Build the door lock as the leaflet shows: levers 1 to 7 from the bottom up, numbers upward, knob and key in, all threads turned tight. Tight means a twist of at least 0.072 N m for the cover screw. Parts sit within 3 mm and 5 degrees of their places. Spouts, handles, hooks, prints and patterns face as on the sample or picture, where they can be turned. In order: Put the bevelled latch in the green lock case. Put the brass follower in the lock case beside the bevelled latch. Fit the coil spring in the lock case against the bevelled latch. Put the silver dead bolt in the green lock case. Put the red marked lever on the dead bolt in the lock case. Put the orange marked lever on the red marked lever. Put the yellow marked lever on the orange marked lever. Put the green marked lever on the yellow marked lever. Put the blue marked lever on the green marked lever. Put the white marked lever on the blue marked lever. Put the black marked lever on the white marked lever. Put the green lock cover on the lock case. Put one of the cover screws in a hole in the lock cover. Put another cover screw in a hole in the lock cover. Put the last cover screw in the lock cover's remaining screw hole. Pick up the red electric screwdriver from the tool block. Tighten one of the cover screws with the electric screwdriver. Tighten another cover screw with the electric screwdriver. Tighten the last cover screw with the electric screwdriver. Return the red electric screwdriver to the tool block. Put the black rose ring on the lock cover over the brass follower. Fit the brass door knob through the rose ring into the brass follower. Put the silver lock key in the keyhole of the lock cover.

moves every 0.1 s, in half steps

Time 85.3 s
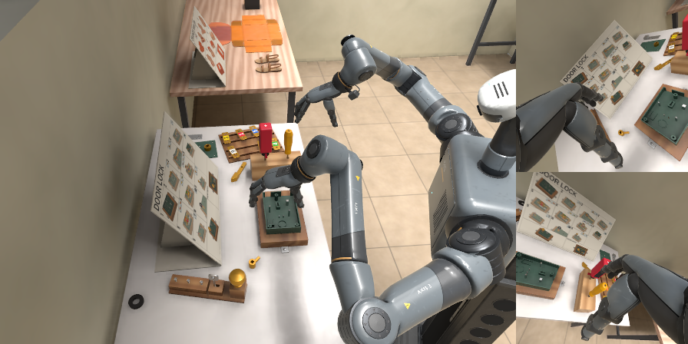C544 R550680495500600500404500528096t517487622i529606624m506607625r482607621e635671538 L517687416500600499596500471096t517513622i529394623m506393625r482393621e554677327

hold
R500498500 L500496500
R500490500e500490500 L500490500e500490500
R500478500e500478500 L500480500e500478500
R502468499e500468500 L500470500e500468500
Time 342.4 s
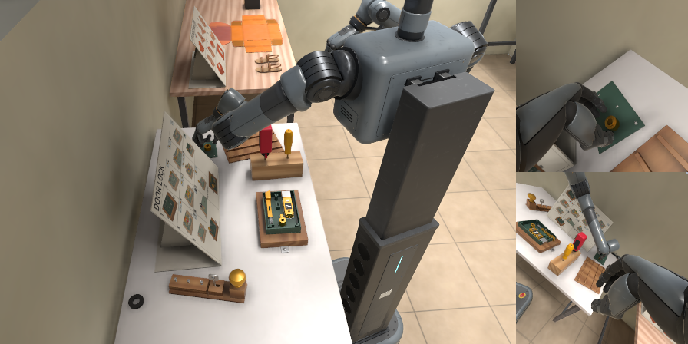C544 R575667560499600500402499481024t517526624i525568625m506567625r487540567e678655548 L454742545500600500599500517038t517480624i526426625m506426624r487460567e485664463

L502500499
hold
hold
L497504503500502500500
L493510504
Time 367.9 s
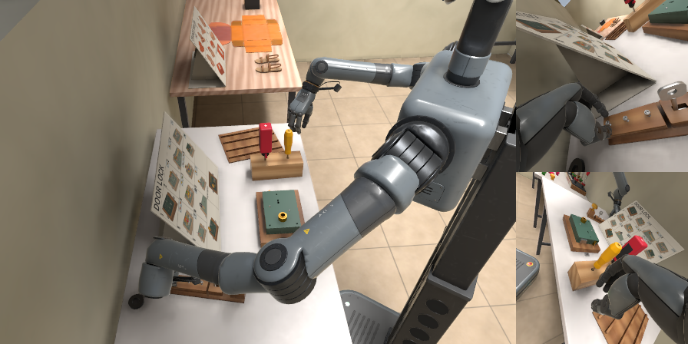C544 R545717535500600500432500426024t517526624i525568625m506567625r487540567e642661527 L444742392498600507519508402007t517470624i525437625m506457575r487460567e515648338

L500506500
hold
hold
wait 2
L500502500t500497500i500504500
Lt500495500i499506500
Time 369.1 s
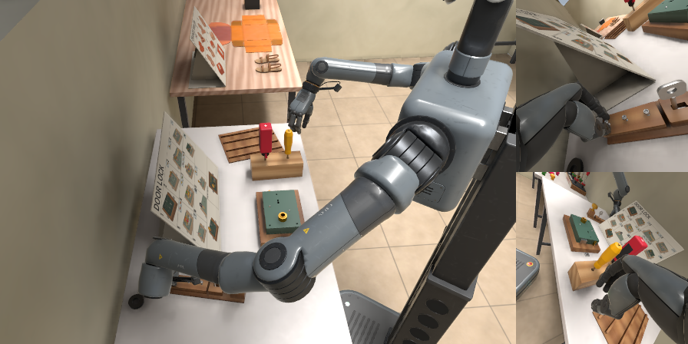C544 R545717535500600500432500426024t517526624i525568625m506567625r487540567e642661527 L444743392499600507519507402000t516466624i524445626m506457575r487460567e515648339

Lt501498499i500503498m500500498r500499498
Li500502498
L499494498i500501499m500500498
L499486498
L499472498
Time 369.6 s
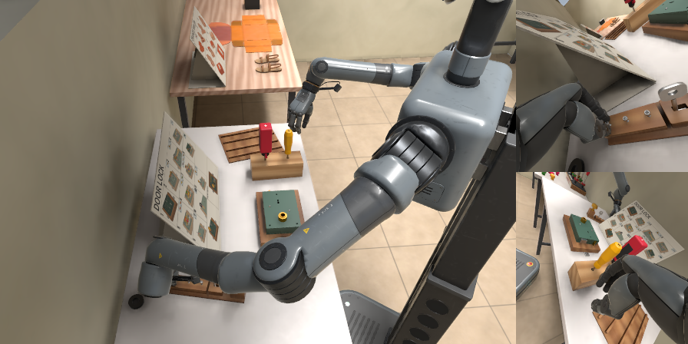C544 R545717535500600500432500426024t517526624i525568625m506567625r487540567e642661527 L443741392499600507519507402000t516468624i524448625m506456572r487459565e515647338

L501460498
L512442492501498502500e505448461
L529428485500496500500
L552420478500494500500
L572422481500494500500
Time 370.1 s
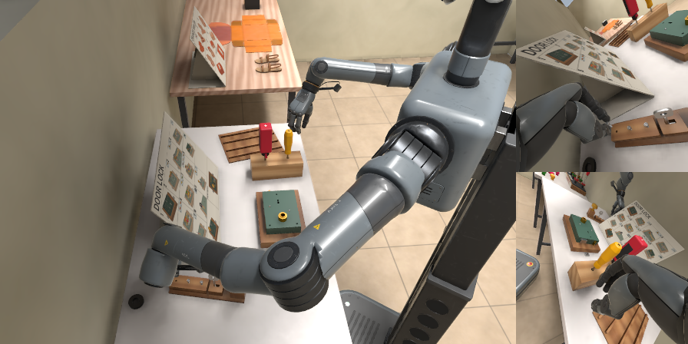C544 R545717535500600500432500426024t517526624i525568625m506567625r487540567e642661527 L450725389498600507522507403000t516468624i524448625m506456572r487459565e519631326

L590438507499494498500
L594456537499496498500
L582478551499496498500
L565490552
L556494550500498500500
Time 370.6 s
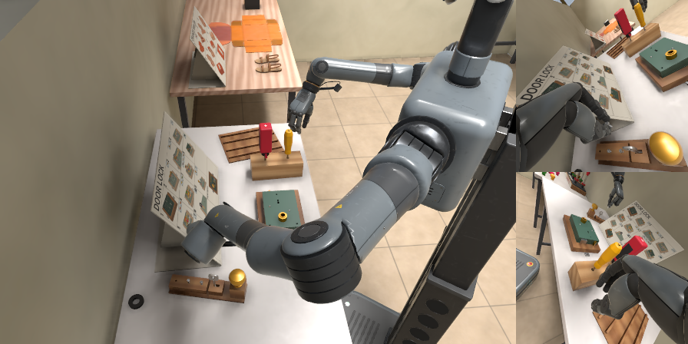C544 R545717535500600500432500426024t517526624i525568625m506567625r487540567e642661527 L472714397498600506527506404000t516468624i524448625m506456572r487459565e524612320

L553498545
L551498546502498499500
L551498546
L553500551502498499500
Re500500500 L565502566e514574485
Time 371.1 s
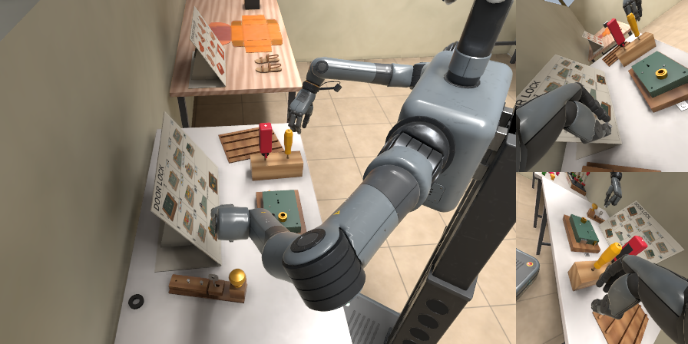C544 R545717535500600500432500426024t517526624i525567625m506567625r487540567e642661527 L487713410499600506528506404000t516468624i524448625m506456572r487459565e526616318

L577502579500496500500e519598488
L582500582501494502500e517606501
L583498584501496502500e513610517
L582500587500498500500
L580504589500498500500
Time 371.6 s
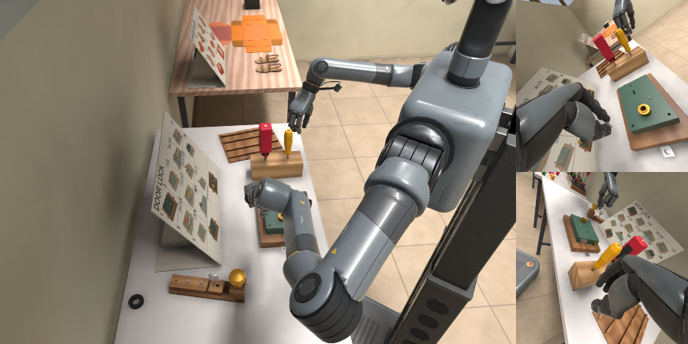C544 R545717535500600500432500426024t517526624i525568625m506567625r487540567e642661527 L509713433498600506532506405000t516468624i524448625m506456572r487459565e530645321

L576508595502496499500
L564516598500494500500
L538526601500494500500
L513536600500492500500
L491546582500494500500
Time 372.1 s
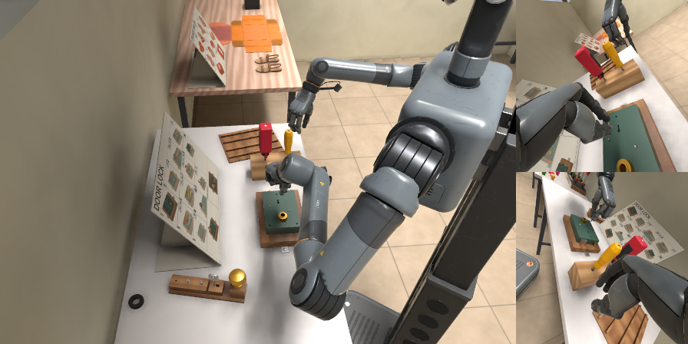C544 R545717535500600500432500426024t517526624i525568625m506567625r487540567e642661527 L522718457498600506536507407000t516468624i524448625m506456572r487459565e532673345

L480552558502494499500
L481546528
L493536506
L497520497
L499506496500500500500
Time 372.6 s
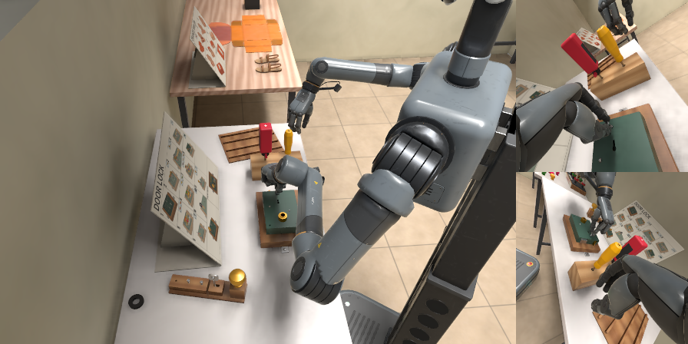C544 R545717535500600500432500426024t517526624i525568625m506567625r487540567e642661527 L519729468498600507540507408000t516468624i524448625m506456572r487459565e533678353

hold
hold
L497500503494500495500
L497500505489500491500
L498500507490500493500
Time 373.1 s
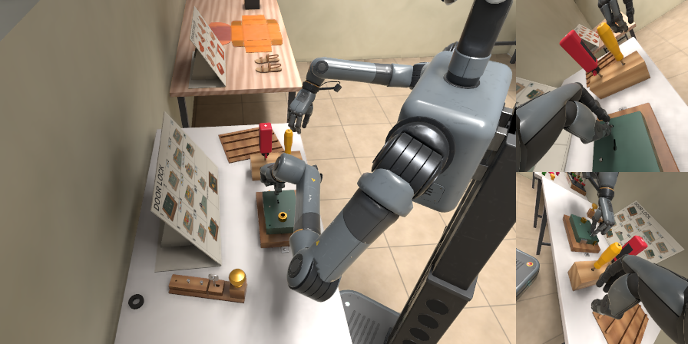C544 R545717535500600500432500426024t517526624i525567625m506567625r487540567e642661527 L519729468500600503540503408000t516468624i524448625m506456572r487459565e531677355

L499500504492500494500
hold
hold
hold
hold
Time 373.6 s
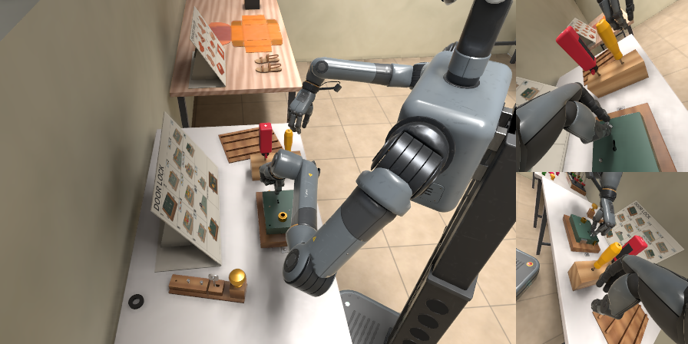C544 R545717535500600500432500426024t517526624i525568625m506567625r487540567e642661527 L519730469504600499540497408000t516468624i524448625m506456572r487459565e530677357

L498500501
L498502501
L500502500
L500504500
hold
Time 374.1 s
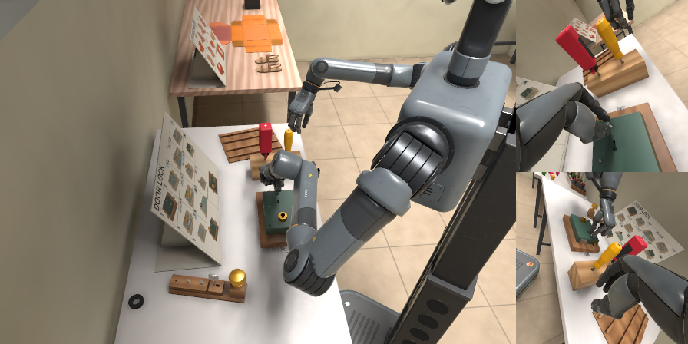C544 R545717535500600500432500426024t517526624i525568625m506567625r487540567e642661527 L519730469504600499540497408000t516468624i524448625m506456572r487459565e530677357

L498502501
L499502502
L501504502
hold
hold
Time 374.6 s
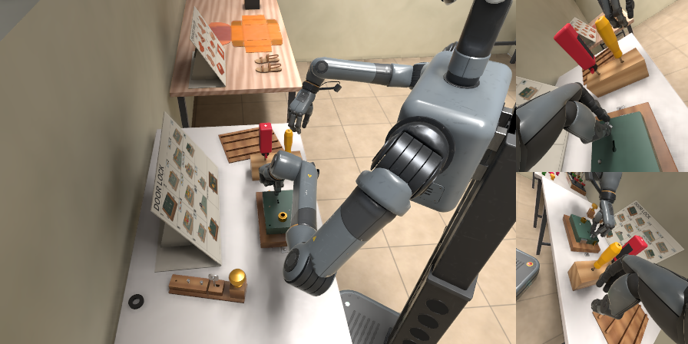C544 R545717535500600500432500426024t517526624i525568625m506567625r487540567e642661527 L518731469504600499540497408000t516468624i524448625m506456572r487459565e530677358

L499500498
Le494494500
hold
L500500500
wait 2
L502502499
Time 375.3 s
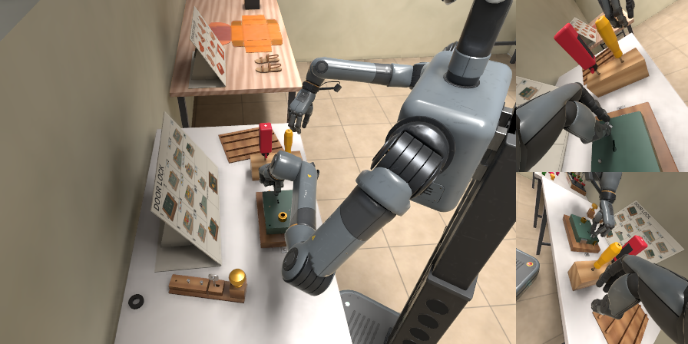C544 R545717535500600500432500426024t517526624i525568625m506567625r487540567e642661527 L518731469504600499540497408000t516468624i524448625m506456572r487459565e529677358

L502504499
hold
hold
hold
Lt501498499
Lt501500500
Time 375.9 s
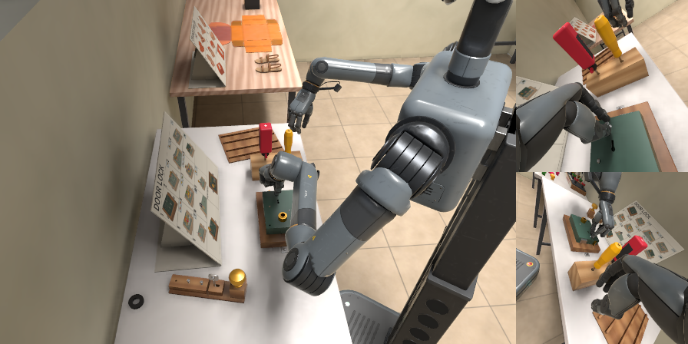C544 R545717535500600500432500426024t517526624i525567625m506567625r487540567e642661527 L519732469504600499540497408000t516468624i524448625m506456572r487459565e529677358

Lt500501500i500499500
Lt500501500i500497501
Lt500501500i500495501
Lt500502500i500494501
Lt500505499i501486501m500500501r500500501
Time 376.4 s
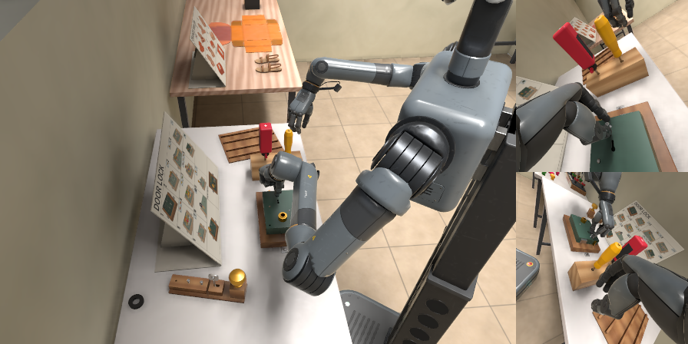C544 R545717535500600500432500426024t517526624i525567625m506567625r487540567e642661527 L519732469504600499540497408003t516471624i524448625m506456572r487459565e529677358

Lt501503499i501489500m500500502
Lt501500499i501493499
Lt501497500r500500501
Lt500496500m500500501
Lt500496500
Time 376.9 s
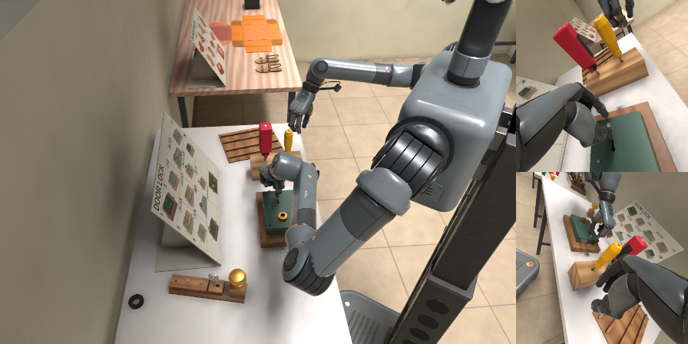C544 R545717535500600500432500426024t517526624i525568625m506567625r487540567e642661527 L519732469504600499540497408008t517472624i525438625m506457574r487459566e529677358

Li500501500
hold
hold
R502472501 L503472495t500501500i500499499
R507450510 L509442487500498500500
R527470542 L524430462502494501500i500499500
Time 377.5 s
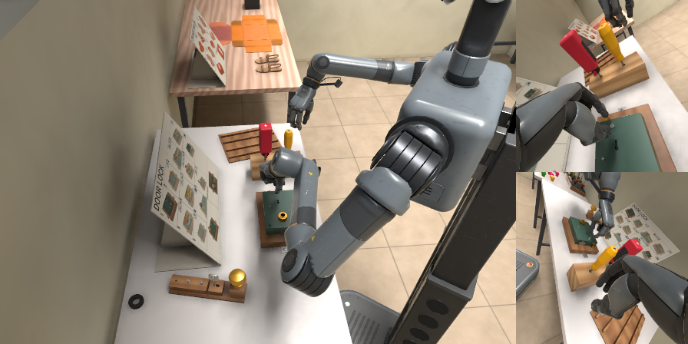C544 R546712537500600500432500427024t517526624i525568625m506567625r487540567e643659528 L519725468504600499540498408006t517470623i525438624m506457575r487459566e529676356

R546508570 L536436431503488503500
R551524575 L514452406501488504500
R545526568 L481468393501490502500
R532522553 L453482391502490501500e515426394
R518514534502500499500 L436492396502492501500
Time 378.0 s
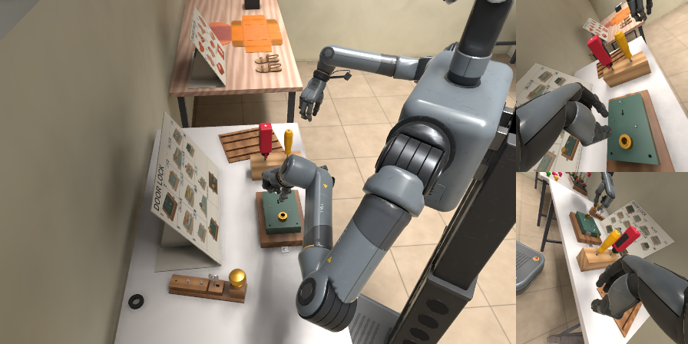C544 R557716553500600499432499426024t517526624i525567625m506567625r487540567e645657529 L520714447501600502549501413007t517470623i525437625m506457575r487459566e534665331

R509506518 L426496399501494502500
L424496404501496502500
L424498405501496502500
L424498405501494502500
L420500405
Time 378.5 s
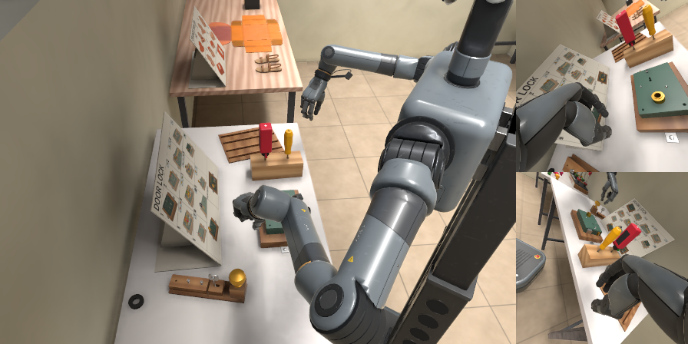C544 R559717556500600500432500426024t517526624i525567625m506567625r487540567e645657530 L500713419500600503553503415007t517470623i525437625m506457575r487459566e537638313

L419500409501496502500e494400485
L417504410501494502500
L416508414501494502500
L412514421501492502500
L409526431501490502500
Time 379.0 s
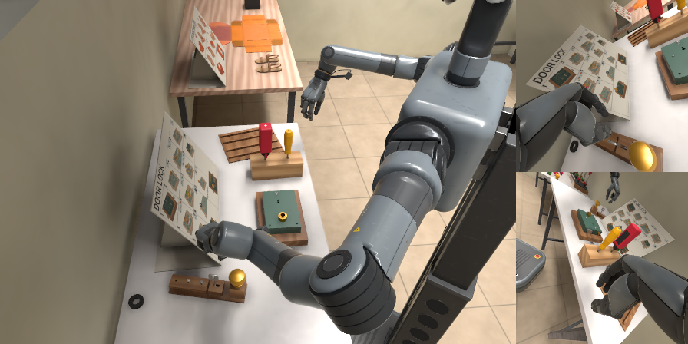C544 R559717556500600500432500426024t517526624i525567625m506567625r487540567e645657529 L475715393499600504558504419007t517470623i525437625m506457575r487459566e534617313

L407546461501490504500
L412562492503488503500
L431570512501490502500
L449570519501492502500
L475558516
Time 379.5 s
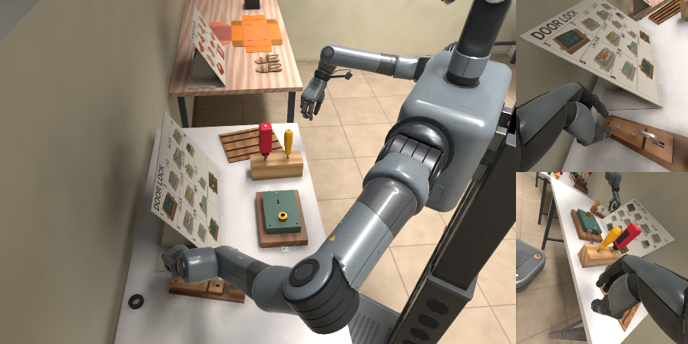C544 R558717556500600500432500426024t517526624i525567625m506567625r487540567e645657529 L453731389496600506565507425007t517470623i525437625m506457575r487459566e526634320

L496542507
L502522501
hold
L500502500
L501502502
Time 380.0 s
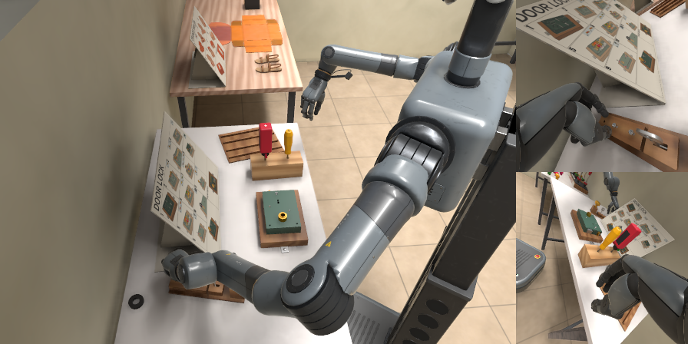C544 R559717556500600500432500426024t517526624i525567625m506567625r487540567e645657529 L453737390496600506566507425007t517470623i525437625m506457575r487459566e526640322

hold
L503508503
R500500500 L506516505499500502500
L503520503
L501520502500500500500
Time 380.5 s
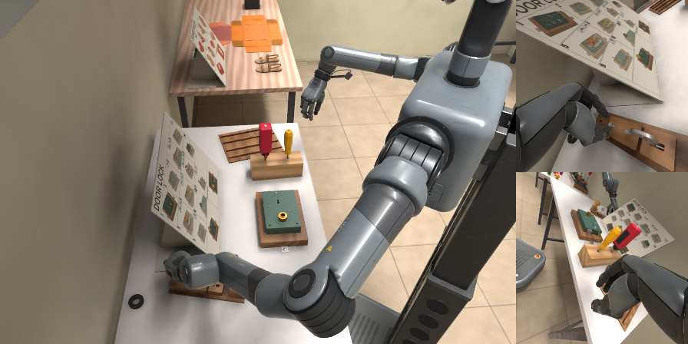C544 R559717556500600500432500426024t517526624i525567625m506567625r487540567e645657530 L453740391495600505565507425007t517470623i525437625m506457575r487459566e527644322

L500516500
L500514500
L500510500
L500506500
hold
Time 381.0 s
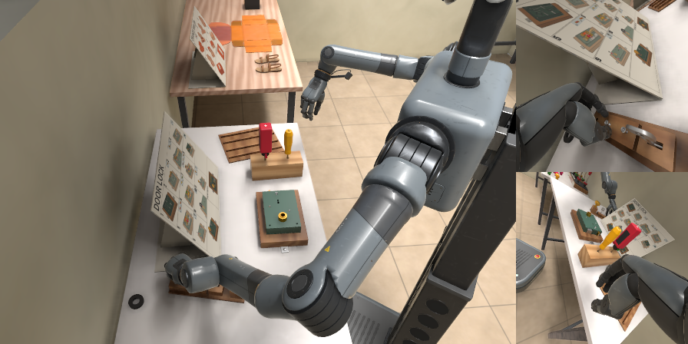C544 R559717556500600500432500426024t517526624i525567625m506567625r487540567e645657529 L453743391495600505565507425007t517470623i525437625m506457575r487459566e527646323

hold
hold
L499502498t500495500i499506500
hold
L499502498i499506500
Lt500496500i499506500
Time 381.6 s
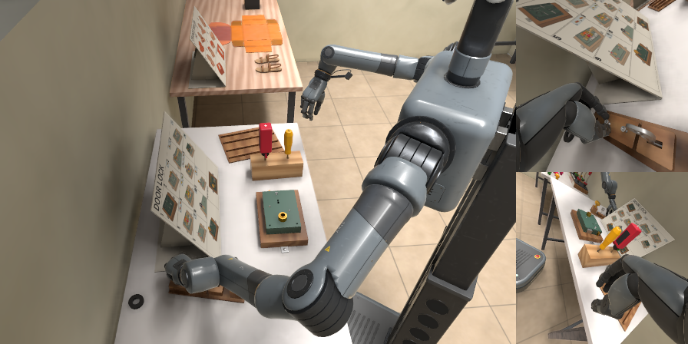C544 R559717556500600500432500426024t517526624i525567625m506567625r487540567e645657529 L453743391495600505565507425000t517466624i524443625m506457575r487459566e527645323

Lt500496500i499506500
Lt501499500i500503499
Li500503498m500500499r500500499
Lt501499499i500502498m500500498
L499502498i500500499r500500498
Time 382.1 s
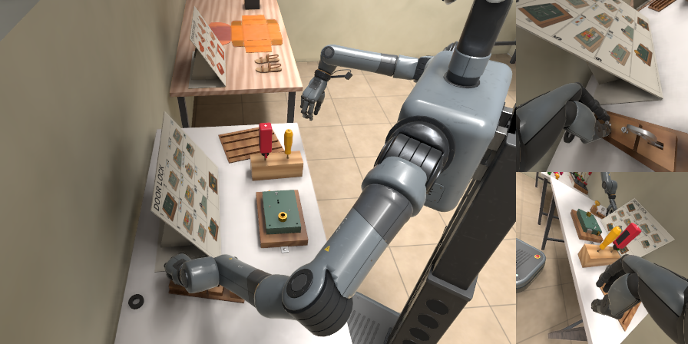C544 R559717556500600500432500426024t517526624i525567625m506567625r487540567e645657529 L453743391495600505565507425000t516467624i524447625m506456573r487459566e527645323

L501494498i500500499
L501486498
L500474500
L502464499
L508446493502504499500
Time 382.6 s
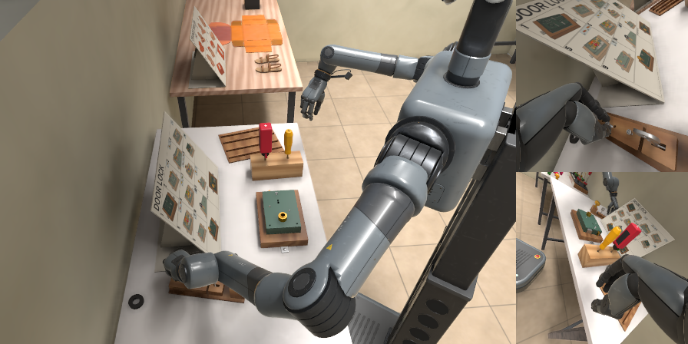C544 R559717556500600500432500426024t517526624i525567625m506567625r487540567e645657529 L454736390495600505565507424000t516468624i524448625m506457573r487459564e527642321

L518436489501510498500
L521448486499512498500
L519466486500510500500
L519474488500510500500
L520476490500510500500
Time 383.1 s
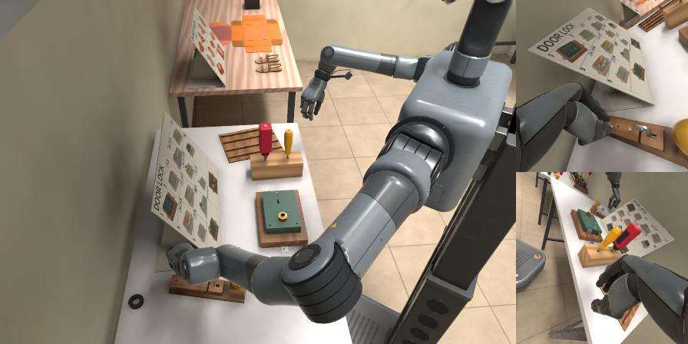C544 R559717556500600500432500426024t517526624i525567625m506567625r487540567e645657529 L459724386496600506558507419000t516468624i524448625m506457573r487459564e526623318

L519476488500510500500
L517476487499510498500
L529472493499512498500
L565466508501520498500
Re500500500 L585466519501524498500
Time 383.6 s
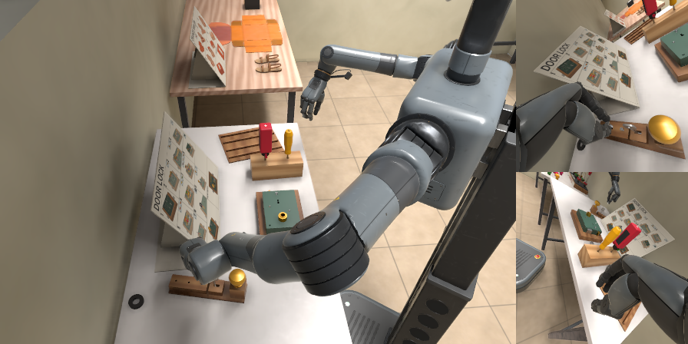C544 R558717557500600500432500426024t517526624i525567625m506567625r487540567e645656529 L469716385496600506547507412000t516468624i524448625m506457573r487459564e526607319

L564478521499518498500
L549488525499514498500
L527490519500508500500
L523500516499506498500
L523500516499506498500e507506494
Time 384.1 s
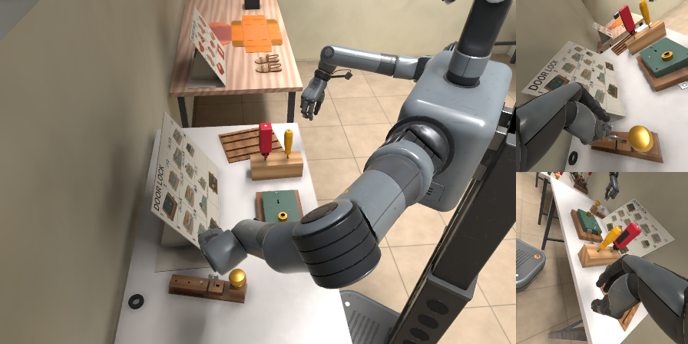C544 R558717556500600500432500426024t517526624i525567625m506567625r487540567e645657529 L479714390498600506538507408000t516468624i524448625m506457573r487459564e528602319

L525498515500504500500e511512488
L532498516500504500500e513512488
L538496522500506500500e515512487
L547498534500508500500e516526483
L559498543500512500500
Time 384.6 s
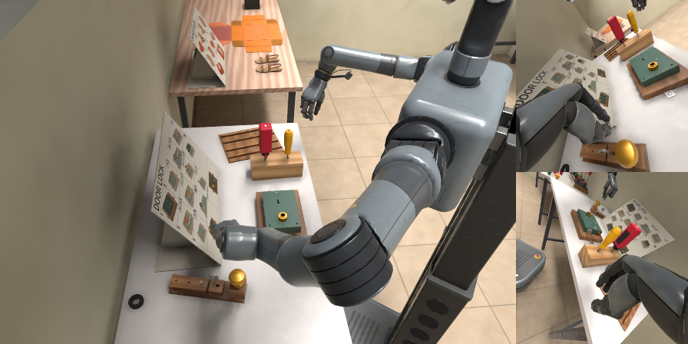C544 R559717556500600500432500426024t517526624i525567625m506567625r487540567e645657529 L490714397499600506532506405000t516468624i524448625m506457573r487459564e531606316

L570500553502514499500
L581502564502516499500
L587506575500520500500
L582508582500522500500
L563518586500526500500
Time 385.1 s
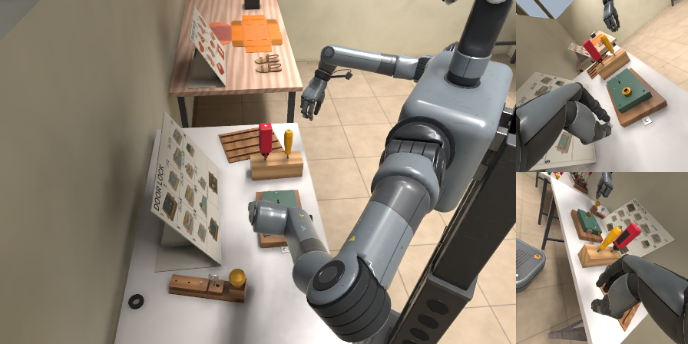C544 R559717556500600500432500426024t517526624i525567625m506567625r487540567e645657530 L512715416500600507514507401000t516468624i524448625m506457573r487459564e534624313

L536530594500532500500e467608543
L507540590499534498500e453594562
L488548572499530498500e453570566
L482548547501520498500
L489540520502510499500
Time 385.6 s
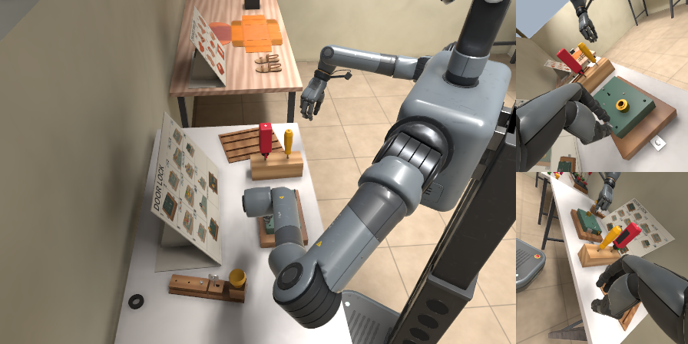C544 R558717557500600500432500426024t517526624i525567625m506567625r487540567e645657529 L512727435503600506488506401000t516468624i524448625m506457573r487459564e524647327

L499528502
L501514498500500500500
hold
hold
hold
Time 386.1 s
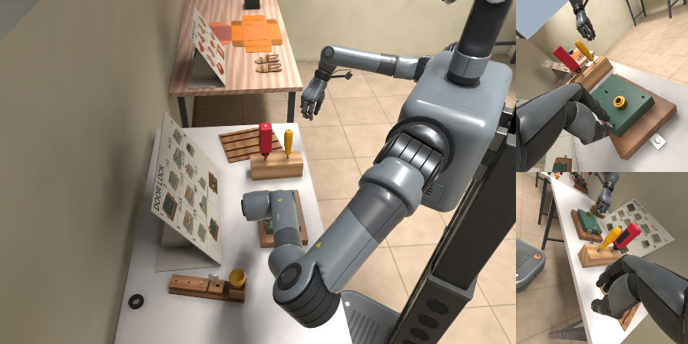C544 R559717556500600500432500426024t517526624i525567625m506567625r487540567e645657529 L512730435502600506488506401000t516468624i524448625m506457573r487459564e523649329

hold
L502500501
L505500503
L505502503
hold
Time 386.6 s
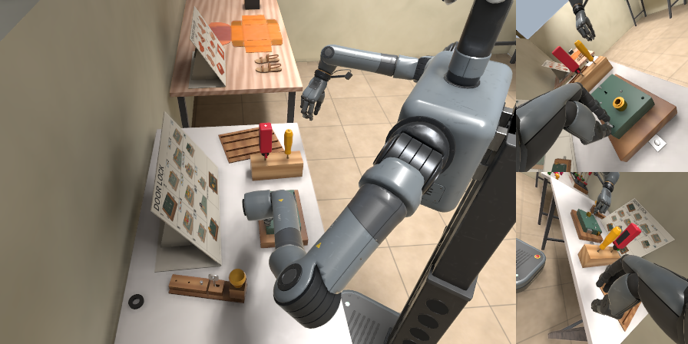C544 R559717556500600500432500426024t517526624i525567625m506567625r487540567e645657530 L512730436502600506488506401000t516468624i524448625m506457573r487459564e524650329

hold
L501500502
hold
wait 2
L500502500
L502502499
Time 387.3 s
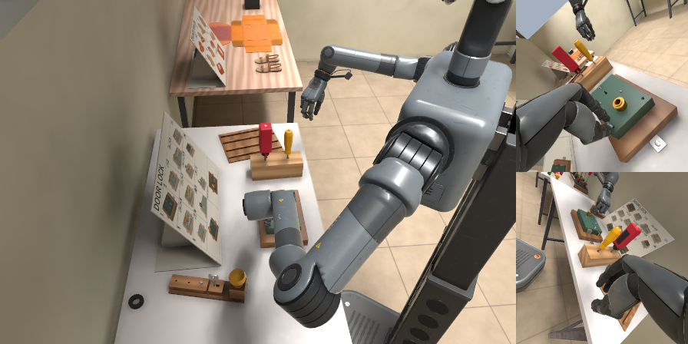C544 R559717556500600500432500426024t517526624i525567625m506567625r487540567e645657530 L512730436502600506488506401000t516468624i524448625m506457573r487459564e524650329

L502502499
L500502500
L500504500
hold
L499502502
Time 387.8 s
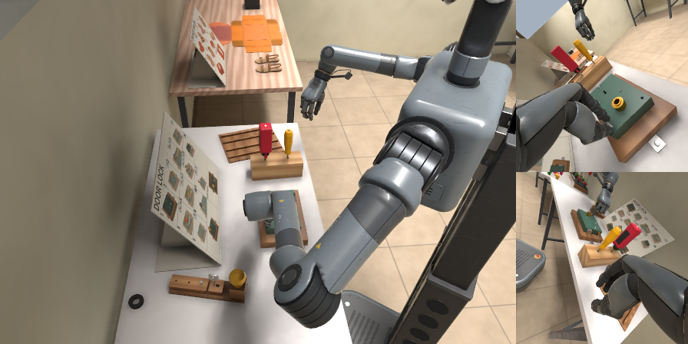C544 R559717556500600500432500426024t517526624i525567625m506567625r487540567e645657530 L513731436502600506488506401000t516468624i524448625m506457573r487459564e524651329

L499504502
L500504500
hold
L500502500
hold
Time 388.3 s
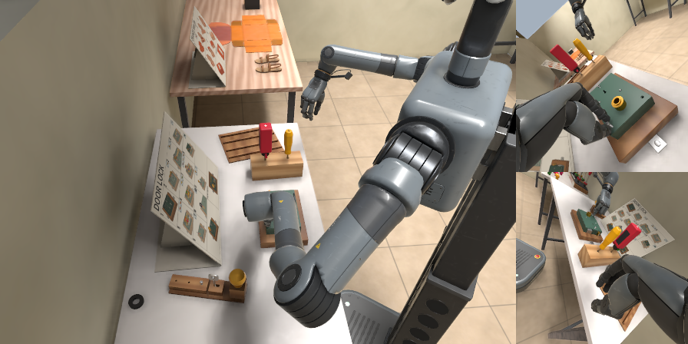C544 R559717556500600500432500426024t517526624i525567625m506567625r487540567e645657530 L512732436502600506488506401000t516468624i524448625m506457573r487459564e524651330

hold
hold
L502502499
L501504498
hold
